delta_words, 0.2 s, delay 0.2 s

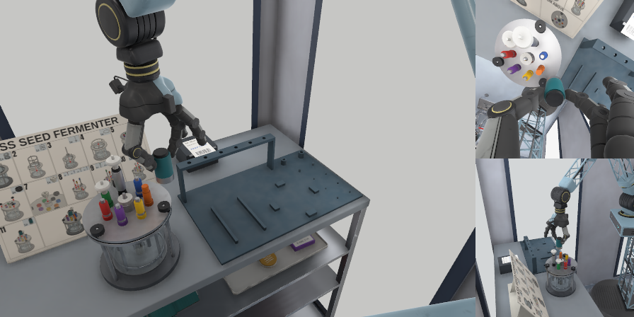R -169 392 569, 2 100 2, 59 -3 80, 34, tips 0 -30 175, 30 97 175, 0 27 177, -30 97 175. Camera 690, -1 58 82, 100 1 0

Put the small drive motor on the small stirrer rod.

R left 67 up 37 near 28 ccw 1 close 15t500518494i500498501m500472489r500498501
